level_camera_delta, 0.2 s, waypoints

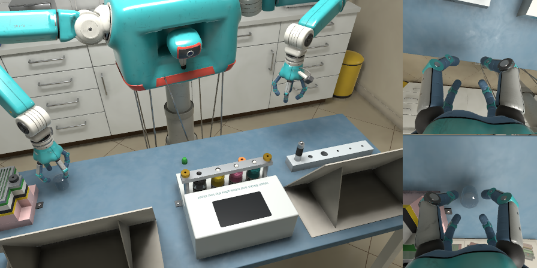R -491 766 711, -1 100 0, 86 1 -51, 58, tips 0 -35 123, 36 0 123, 0 36 123, -36 0 123. L 295 632 947, 0 100 0, -38 0 -93, 55, tips 0 34 123, 34 0 123, 0 -34 123, -34 0 123. Base. Camera 838, -1 65 76, 100 2 0

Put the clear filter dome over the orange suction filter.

R499521498500500500501t500500500i500500500m500500500r500500500 L500500500500500500499t500500500i500500500m500500500r500500500 B500500500
